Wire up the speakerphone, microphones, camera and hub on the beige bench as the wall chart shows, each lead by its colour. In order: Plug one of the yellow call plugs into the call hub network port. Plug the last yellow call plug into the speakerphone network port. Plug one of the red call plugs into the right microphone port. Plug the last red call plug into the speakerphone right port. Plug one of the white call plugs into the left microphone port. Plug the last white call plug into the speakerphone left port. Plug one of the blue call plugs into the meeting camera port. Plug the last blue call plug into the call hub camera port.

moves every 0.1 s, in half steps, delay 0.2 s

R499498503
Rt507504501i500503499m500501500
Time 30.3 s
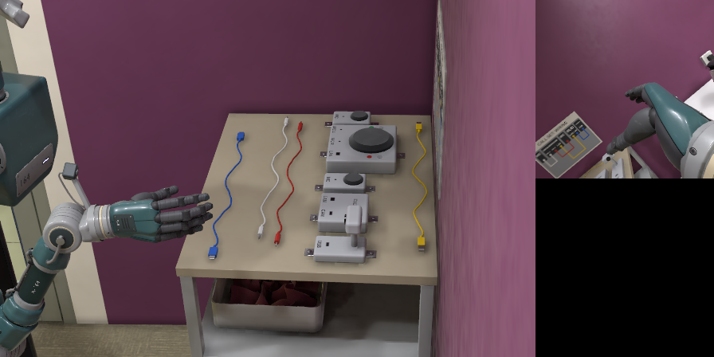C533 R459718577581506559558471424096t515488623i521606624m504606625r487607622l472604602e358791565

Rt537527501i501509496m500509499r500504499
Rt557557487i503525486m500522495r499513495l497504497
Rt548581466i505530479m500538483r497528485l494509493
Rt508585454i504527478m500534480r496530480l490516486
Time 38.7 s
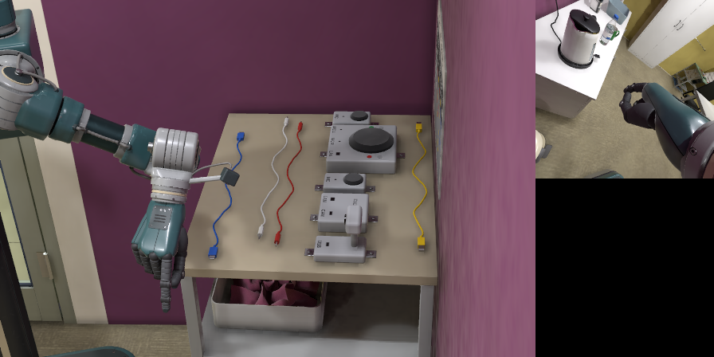C533 R459737549500600500477500403000t533578594i529610622m505540564r490537559l478537555e445733644

B500510530
B500505517
B500502508
B504501510
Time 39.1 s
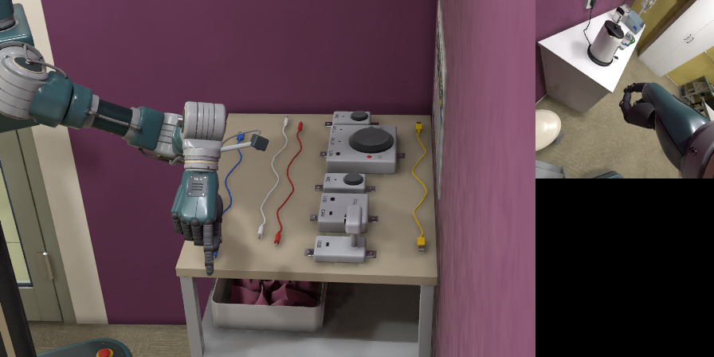C533 R469737566500600500487500401000t533578594i529610622m505540564r490537559l478537555e445733656

B508502521
B514503535
B518504548
B522506558
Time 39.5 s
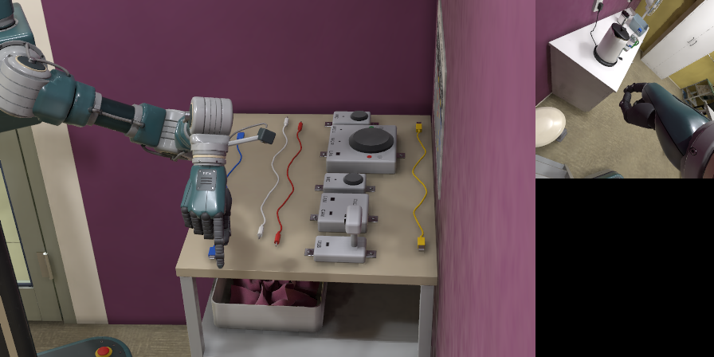C533 R475737573500600500492500400000t533578594i529610622m505540564r490537559l478537555e448733664

B525507566
B527508572
B529509578
B530509581
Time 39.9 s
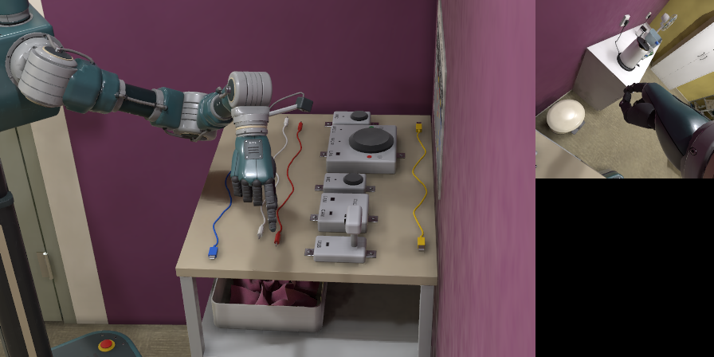C533 R495737599500600500507500400000t533578594i529610622m505540564r490537559l478537555e454733682

B530509581
B529509579
B527508575
B525507569
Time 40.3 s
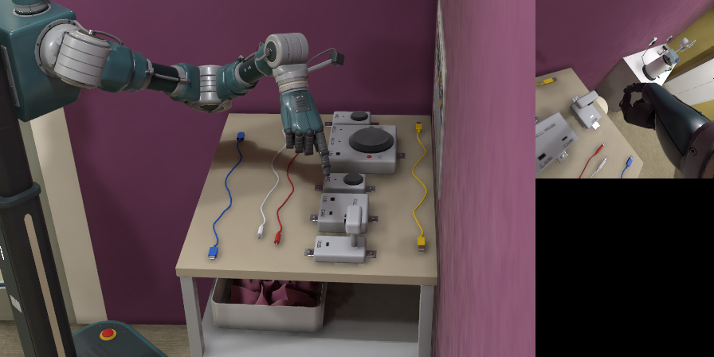C533 R519737649499600500532500405000t533578594i529610622m505540564r490537559l478537555e458733723

B523506561
B520506552
B516504541
B511503529
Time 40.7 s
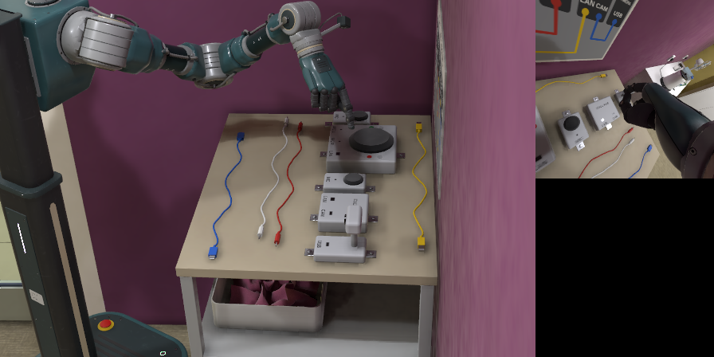C533 R529737690500600500550500413000t533578594i529610622m505540564r490537559l478537555e455733749

B506501516
hold
hold
hold
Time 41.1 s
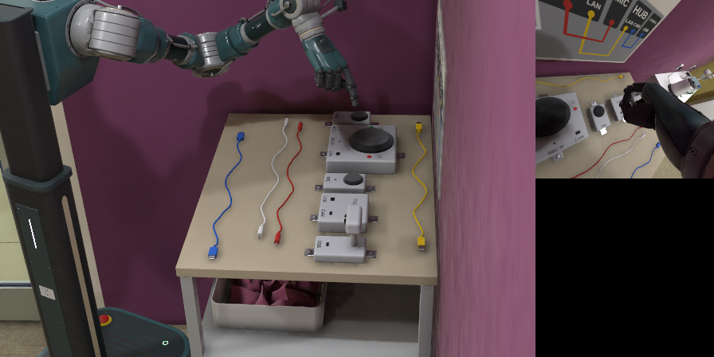C533 R530737706500600500556500417000t533578594i529610622m505540564r490537559l478537555e453733757

hold
hold
R504514486
R512530466
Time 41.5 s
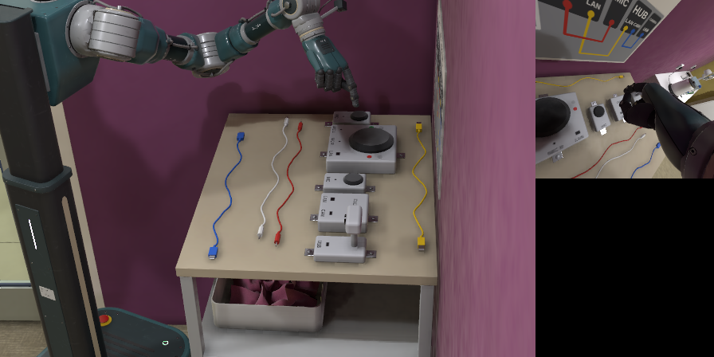C533 R530737706500600500556500417000t533578594i529610622m505540564r490537559l478537555e453733757

R524542441
R533542423
R542542407
R543542398
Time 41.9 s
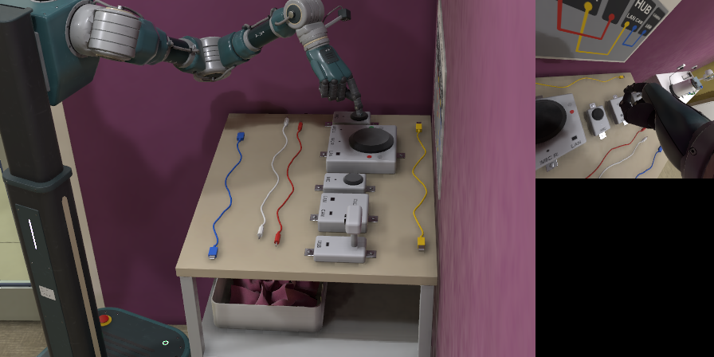C533 R533743700499600500556500417000t533578594i529610622m505540564r490537559l478537555e455735754

R546542395
R546540393
R546540395501502497500
R546542395
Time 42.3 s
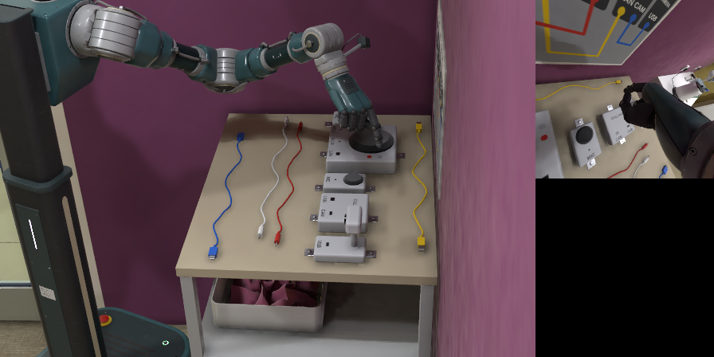C533 R544753677499600500556501417000t533578594i529610622m505540564r490537559l478537555e469738737

R547546397
R544550400
R537548417
R526546436
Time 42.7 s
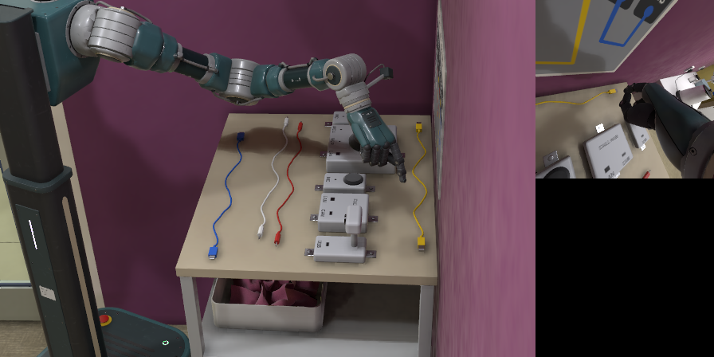C533 R553761658499600501555501416000t533578594i529610622m505540564r490537559l478537555e476738725

R516540461
R507532478
R501518491497500499500
hold
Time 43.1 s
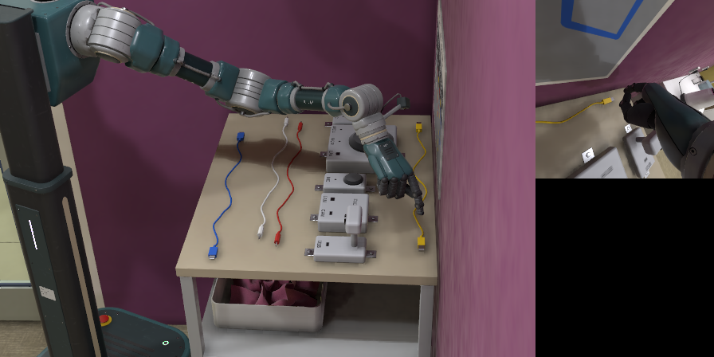C533 R560772643499600501555501416000t533578594i529610622m505540564r490537559l478537555e480738712

hold
hold
R505508509501500497500
R514520516
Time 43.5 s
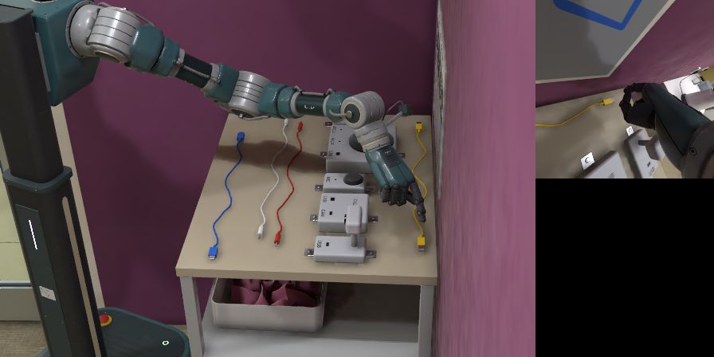C533 R560774643500600500555500416000t533578594i529610622m505540564r490537559l478537555e480739711

R519536523501500497500
R520544523
R518552521
R512550515
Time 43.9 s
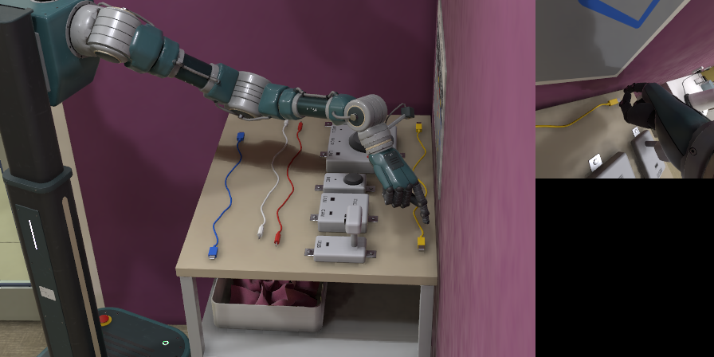C533 R564779646501600501555500416000t533578594i529610622m505540564r490537559l478537555e479740711

R505546507
R501538504
R498526501
R496516501
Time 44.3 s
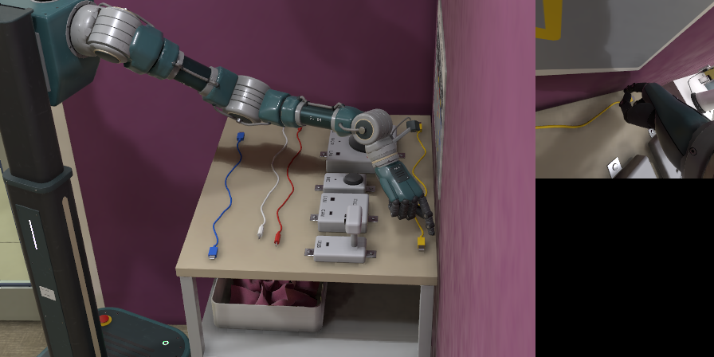C533 R567790649501600501555500416000t533578594i529610622m505540564r490537559l478537555e478742709

R496508499
hold
hold
hold
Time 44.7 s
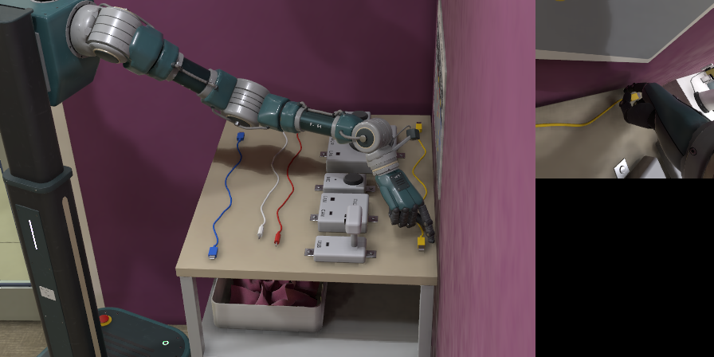C533 R567793649501600500555500416000t533578594i529610622m505540564r490537559l478537555e477742708

Ri499500499
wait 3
R487498500i500499501
R475498500i500498501
R463498504
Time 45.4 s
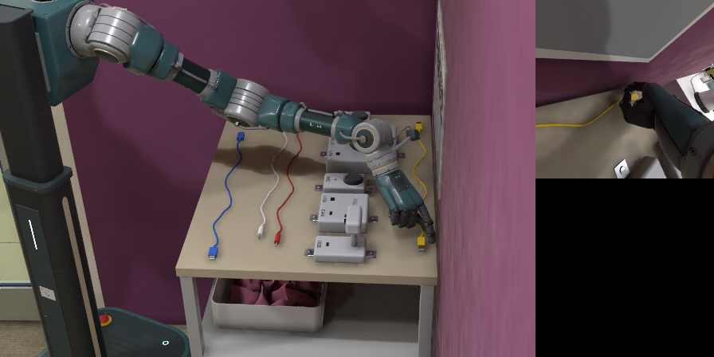C533 R567793649501600500555500416000t533578594i529611621m505540564r490537559l478537555e477743709

R457500504
R457500504
R459500504
R467500503
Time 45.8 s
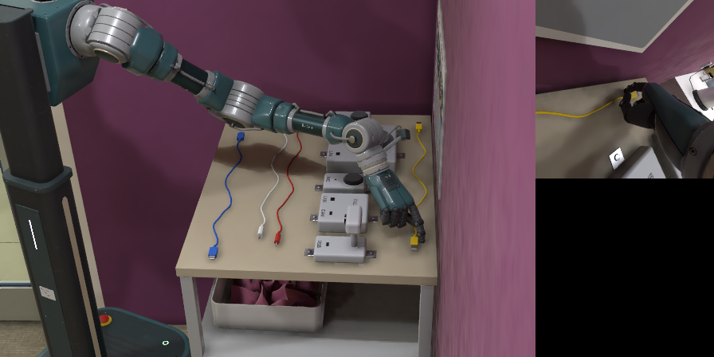C533 R560793650502600501555499416000t533578594i529610621m505540564r490537559l478537555e472747714

R475496502
R487480500
R496460499
R499440498i500501500
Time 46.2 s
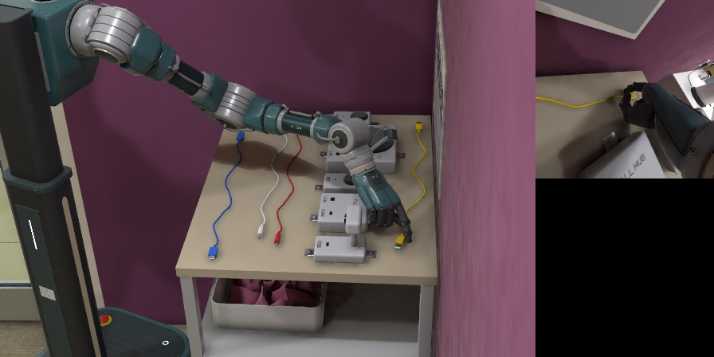C533 R554793651501600500555500416000t533578594i529609621m505540564r490537559l478537555e470749717

R493430498e518474511
R485432501
R480440503
R484462501
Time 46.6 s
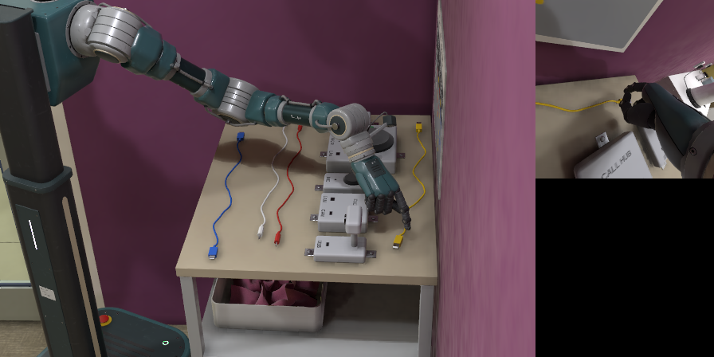C533 R553781650502600501555500416000t533578594i529610621m505540564r490537559l478537555e472744720

hold
R497498499
hold
hold
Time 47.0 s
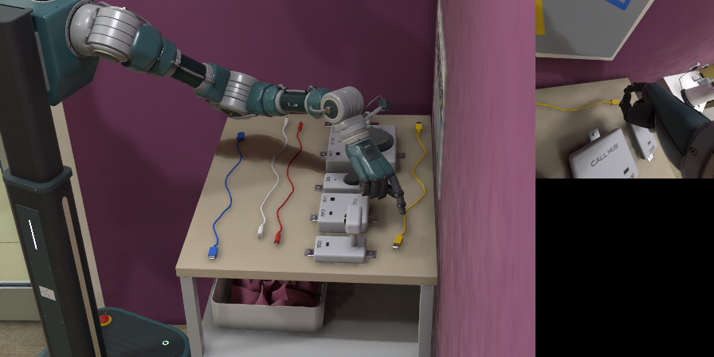C533 R551774651501600501555500416000t533578594i529610621m505540564r490537559l478537555e473743722

Rt499494508i498499500
Rt496473524i493498502m500501503r500501501
Rt490436531i490497502m501502507r500500502l500501501
Rt486427521i491496502m501501507r500501505l501500501
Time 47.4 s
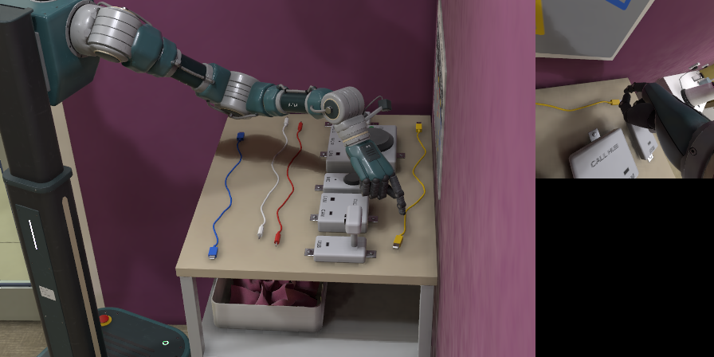C533 R551774651501600501555500416000t533574599i527610622m505540564r490537559l478537555e473743721

Rt486439504i493497501m501501506l501501504
Rm500502504
Rr500501501
Rr500501501
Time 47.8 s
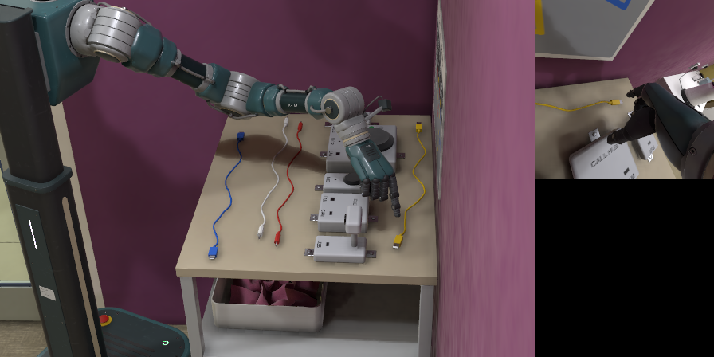C533 R551774651501600501555500416063t517496625i516606624m507542573r490538564l479538558e473743721

Rt499505501i500497501r500502502
R499492496496494501500t500511501i500492501r500501502
R502486493491486505500t500513501i500488501
R507486489486476509500t500510498i500490500
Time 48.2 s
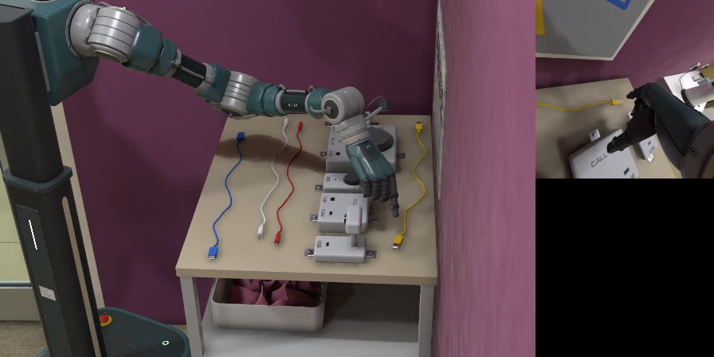C533 R551774651501600500556499417062t515494624i515600626m506544574r490540566l479539559e473744721

R510492486482470510500t500510492i500494497
R512496481479466514500t500512484i500493489
R514498478477462514500t501510485i501489482
R515500476477460514500t501510490i501490485
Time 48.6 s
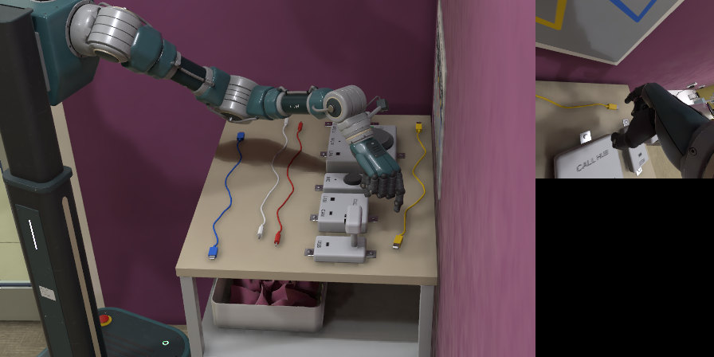C533 R553772647494599487572495430039t516511616i515586622m506544574r490540566l479539559e472746717

R516504478477460514500t501511496i501490493
R516506478477460512500t500505499i500498499
R514512478477460512500t500504498i501494498m500500499r500500499l500501499
R514516478477462512500t499497500i500498500m500499500r500501500l500501500
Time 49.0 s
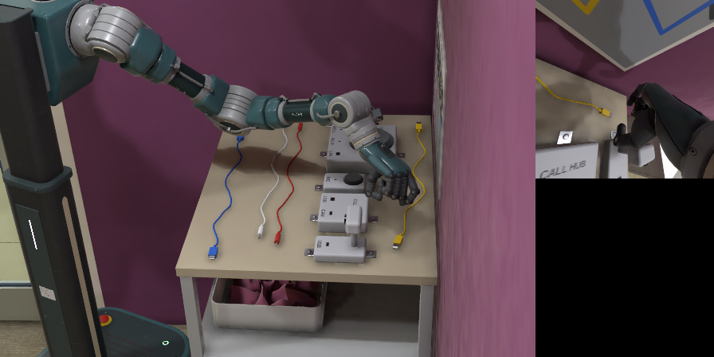C533 R557773642491594468589494455021t517523607i516574608m506544574r490540566l479539559e471749709

R514522480477462514500t500501500i500495500m500500501r500501500l500500501
R511526482481466513500m500500501r500500501
R506528485484472510500i500497499m500501500r500499500
R503528490489482506500t501510497i502490496m500500497r500500497l500501498
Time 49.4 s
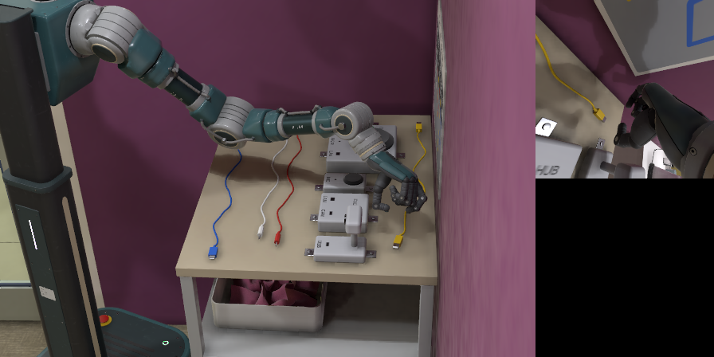C533 R560777638492588453598497478019t516523606i517570607m506543575r490541566l479539559e469752703

R501526496494490502500t500500499i500499500m500500499r500500499l501500500
R497516499498494501500t500499501i499503502m500500501r500500501
Rl500500501
hold
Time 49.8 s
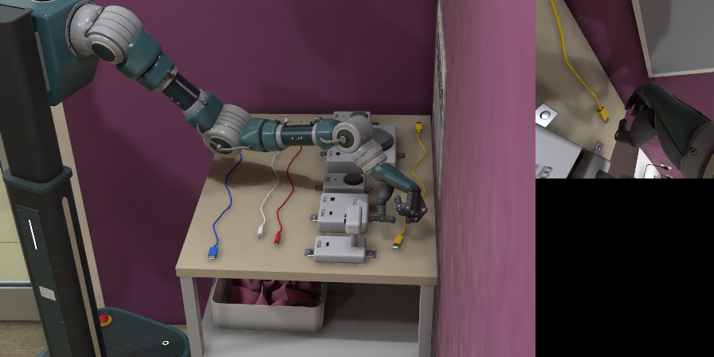C533 R562782636495584446599500490012t517527605i518565606m506543573r490540565l479539559e467754698

R498498501
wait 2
R498510501500502500500
R497524503500504500500
R498536505502508499500
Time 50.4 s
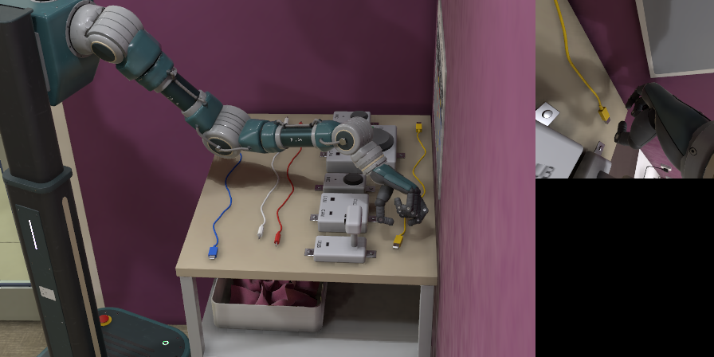C533 R562783636495584446600500490016t517525607i517569608m506544575r490540566l478539560e467755698

R498542507501512497500
R498540505501510497500
R497532503
R497520499500502500500
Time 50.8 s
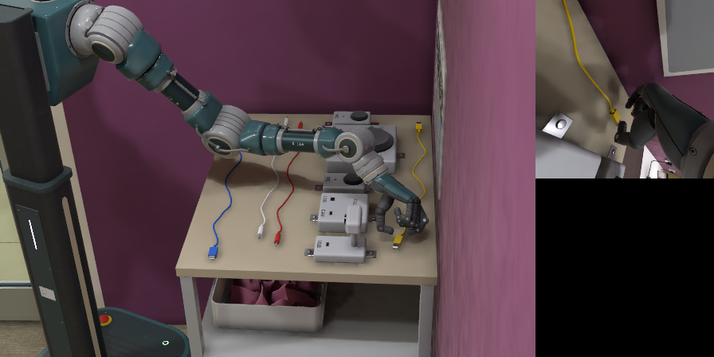C533 R562791637492584447599499484016t517525607i517569608m506544575r490540566l478539560e466755699

R497514499
hold
hold
R496500501
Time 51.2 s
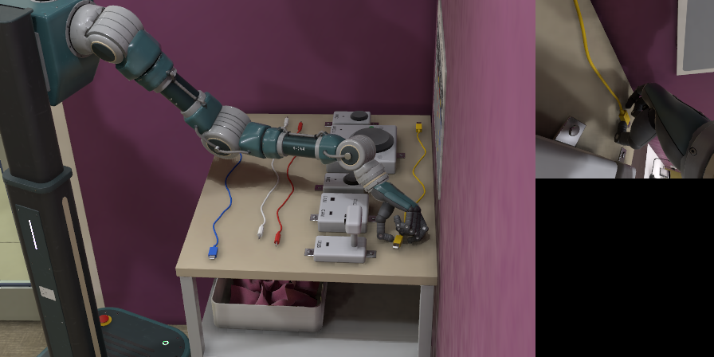C533 R562795637491584447599500483016t517525607i517569608m506544575r490540566l478539560e466755698

Ri500501500
hold
R498502501
Rt500503500i500497500
Rt501505500i501495500
hold
Ri501495500
Ri500496501
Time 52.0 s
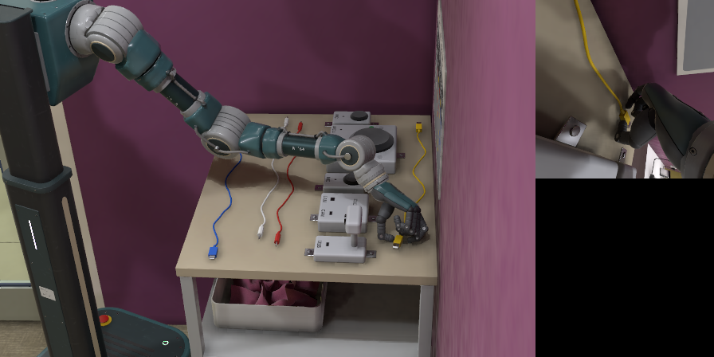C533 R562795637491584447599499483011t517529606i518566607m506544575r490540566l478539560e466755698

Rt500501500i500496501
Rt500502500i500496501
Rt500503500i500495500
Rt500504500i500495500
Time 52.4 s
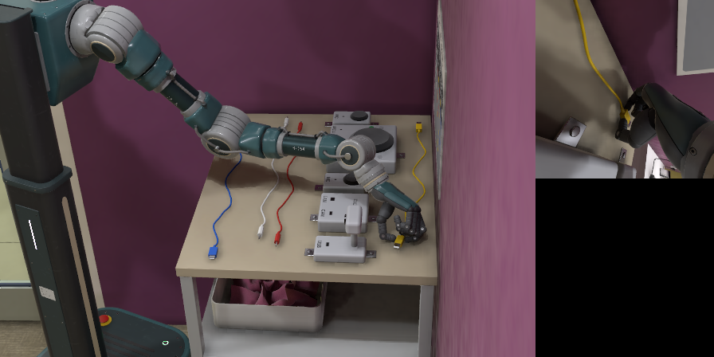C533 R562795638491584447599499483007t517531606i518562608m506544575r490540566l478539560e466755698

Rt500501499i500499499m500500499
Rt501503498i501497498m500500497r500500498l501500498
Rt501505497i501495497r500500497
Rm500500497r500500497l501500497
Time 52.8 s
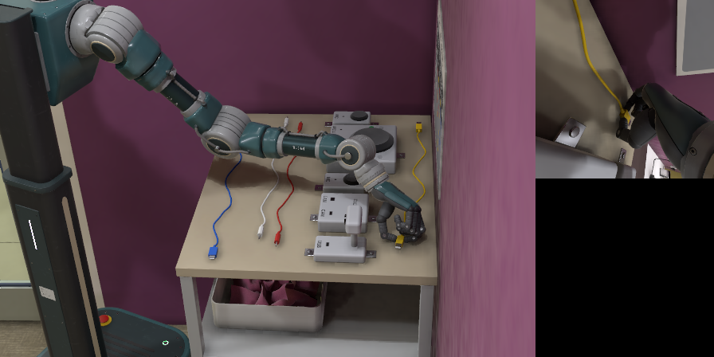C533 R562795637491584447599499483005t517532607i518560608m506544574r490540566l478539560e466755698

Rt501506497i501494498m500500497r500500497
Rm500500497r500500497l500500498
Rm500500497r500500497l500500498
hold
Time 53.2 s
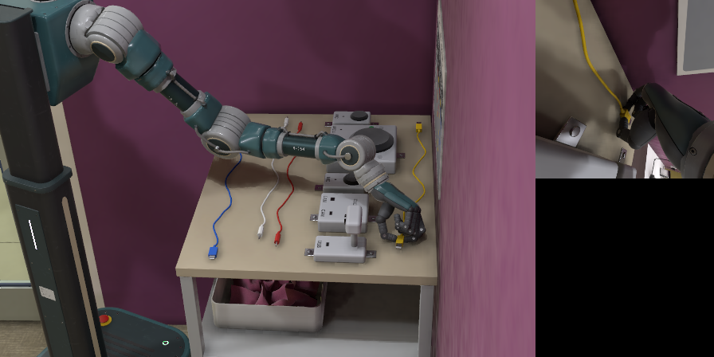C533 R562795637491584447599499483004t517533606i518560607m506544569r490540562l479539556e466755698

R496498499t501507497i501492497m500500497r500500497l500501498
R496478499t502514493i502486493m500500497r500501498l500501498
R497452499t503521488i504480488
R497418499t503517490i504484491m500501498r499501498l500501498
R497394499t502513493i502488494m500501497e525478512
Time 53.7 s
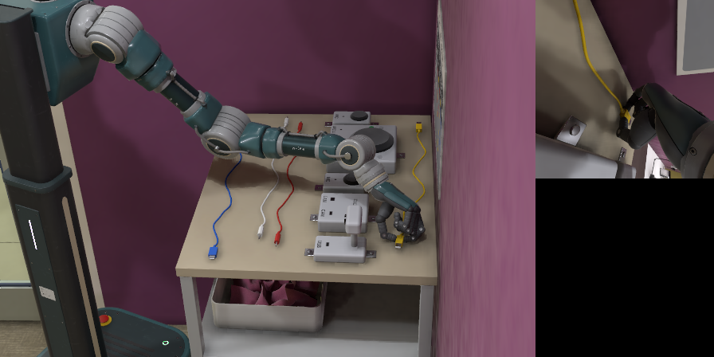C533 R562793638491585447599500483004t517533607i518559608m506544565r491540558l479540553e466755699

R496378499503502497500t502511494i502490495r500501498l500501498
R495370498506506492500t501510494
R490366495512514485500t501511493r500502499
R486368496517522477500t501513492i502488493
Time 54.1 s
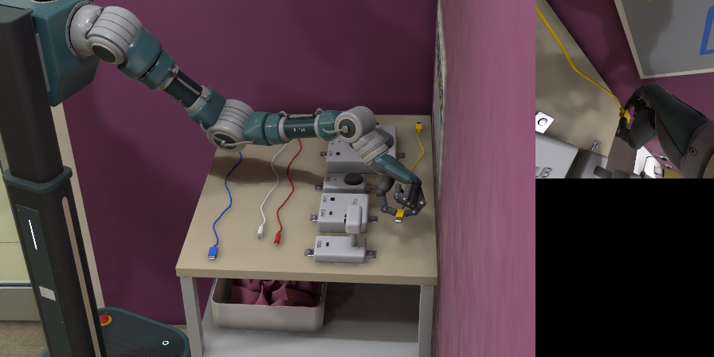C533 R561771638492585448598498482004t518533607i518559608m507545562r490541556l478542551e471750702

R482380496522526471500t502515491i503486492
R478392497524528466500t502517490i503484490m500500501
R473404497526530466500t502513492i503488493m500501500
R471414495526532466500t501510494i502491495
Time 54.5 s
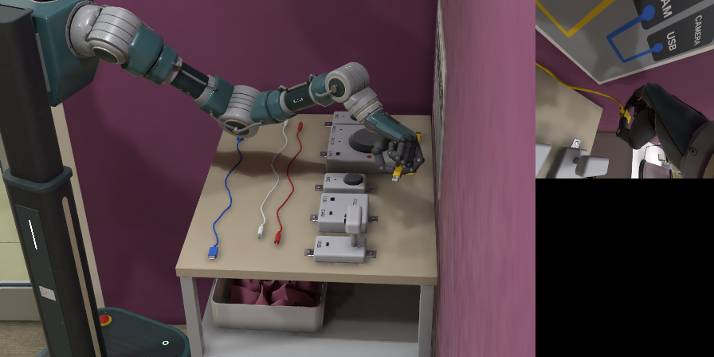C533 R559745637501592460593485467004t518533607i518559608m507545562r490543556l478542551e478742706

R466422493526532466500
R462428494526530464500
R454430495526530464500
R443432494526530466500
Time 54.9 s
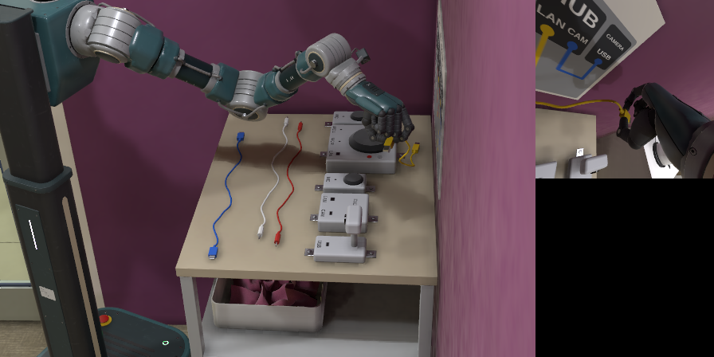C533 R554728637518596476577472443004t517533606i520559608m506546562r490543556l478542551e481736712

R428436493523526469500
R416442491521522474500t502511494i501489494m500499501
R421456491513516483500t503514492i502487492
R434472493507508491500t503516491i503485491
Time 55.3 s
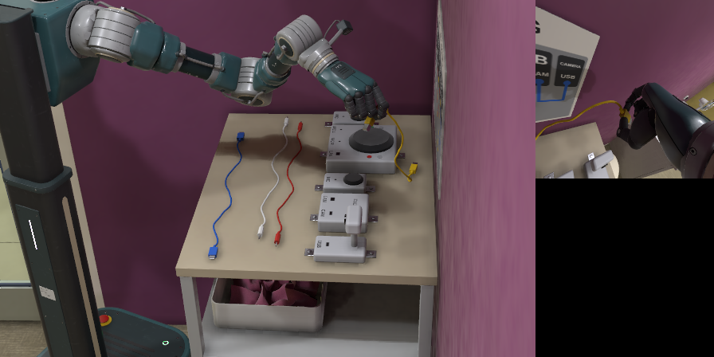C533 R542715636537592488556467424004t517533606i519559608m506546562r490543556l478542551e483731717

R461488497t503518489i503483490
Rt502514492i502487493m500500499
R496498499t502510494i502491495m500501499r500501499
R497498499
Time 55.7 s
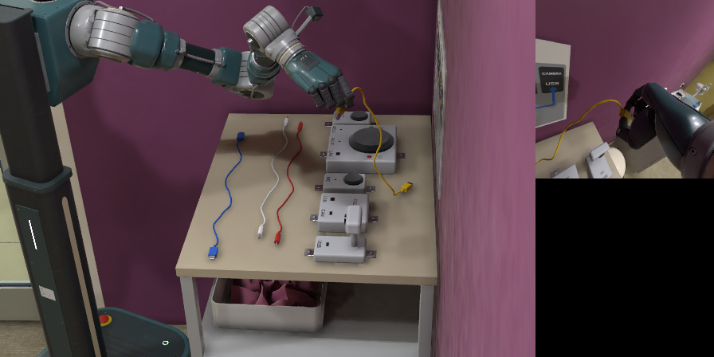C533 R531710635543590490550467420004t518533607i518559608m507545563r490543556l478542551e484729718

Rt502509495
Rr499500500
hold
hold
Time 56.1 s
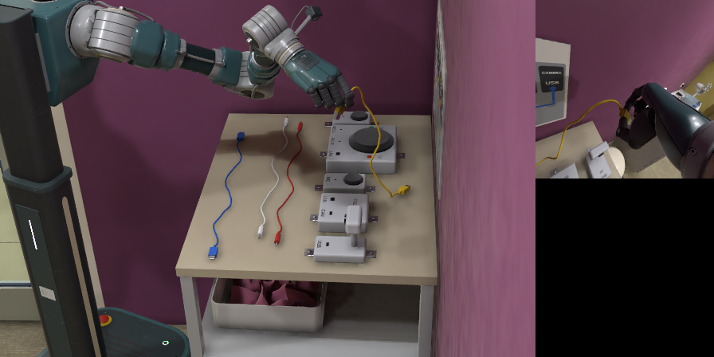C533 R531709635542590490550468420004t518533606i519559608m506546562r490544555l478542550e484729718

hold
hold
hold
R491516510501502497500
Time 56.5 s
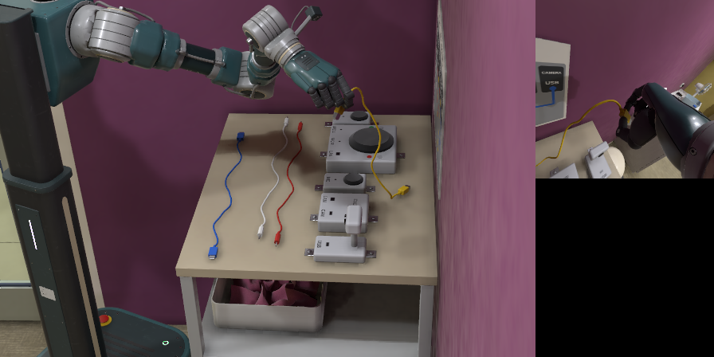C533 R531710635542590490550468420004t518533606i519559608m506546562r489543555l478542550e484729718

R484538522504506494500
R477562538509510489500
R470578547513516483500
R464590555517520477500
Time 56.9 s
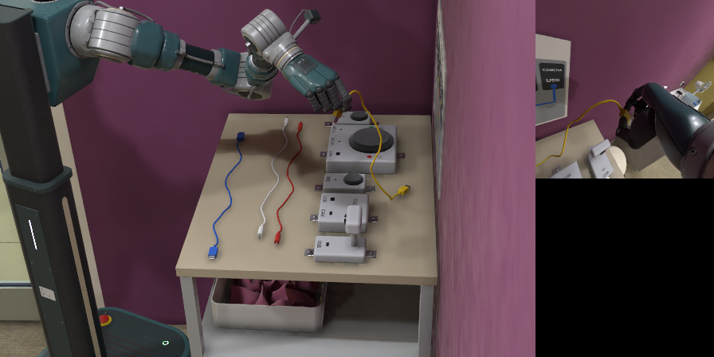C533 R530713637544590490548468419004t518533606i519559608m506546562r489543555l478542550e481731721

R461596560520524472500
R460600561522524471500
R460602561522524471500
R463602559522526471500e389496589
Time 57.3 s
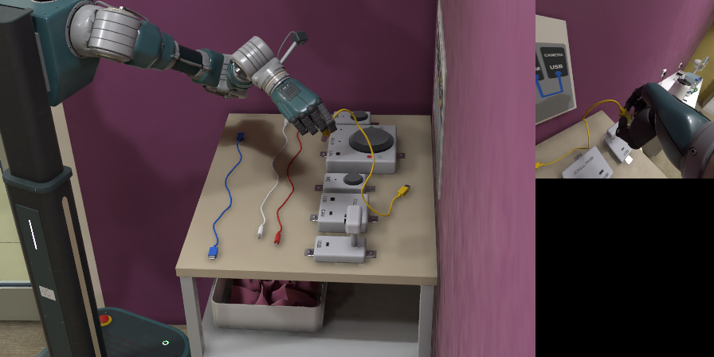C533 R524733650558581494529473408004t519533606i519559608m506546562r489543555l478542550e459741746

R466604560521526469500t501511494i502490494m500499501e411454592
R468604560521526469500e438426585
R471604557522526471500t501513493i502488493e459428565
R482594544519522474500t501515492i501486492e475452538
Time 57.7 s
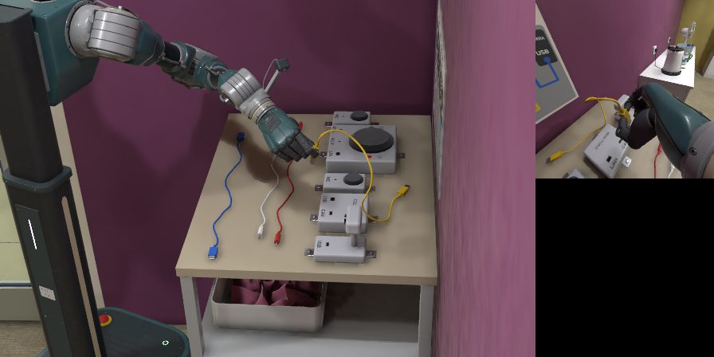C533 R518752661572569495510483402004t519533606i519559608m507545562r489543555l478542550e443738760

R490580533516518480500t501514492e487478517
R498560520512514485500t502515492e499492504
R503542509506508494500t503511494i495490494m500501499e508500497
R504520501t504509495e509500497
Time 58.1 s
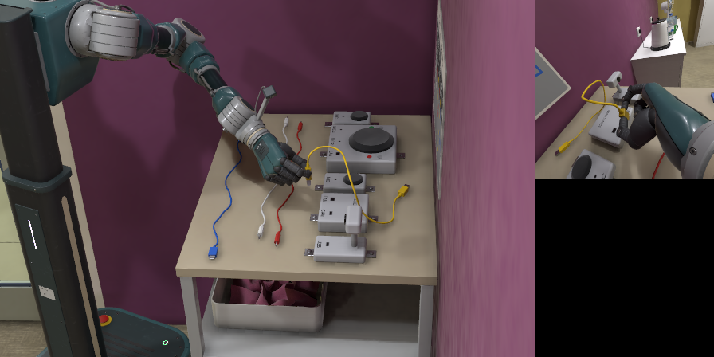C533 R514773671583555491491498400003t516533606i527558608m507545563r489543555l478542550e435729769

Re508500497
Ri498490495
hold
hold
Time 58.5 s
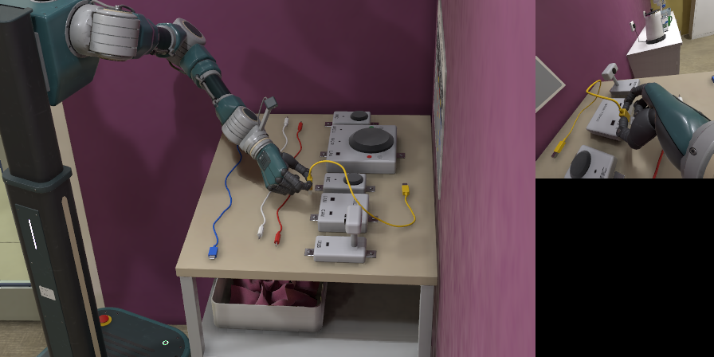C533 R515777672584554490488500401004t518533606i521559608m506546562r489543555l478542550e436729768

hold
Ri502491495m500499501
R500496500
hold
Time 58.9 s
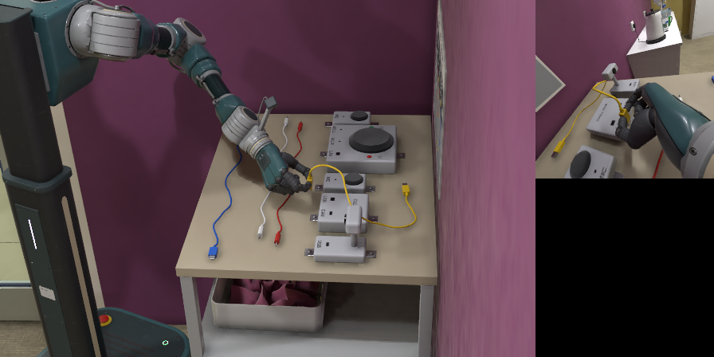C533 R515776672584554490489499401004t519533607i518559608m506546562r489543555l478542550e436729768

R497498499501500497500
hold
hold
hold
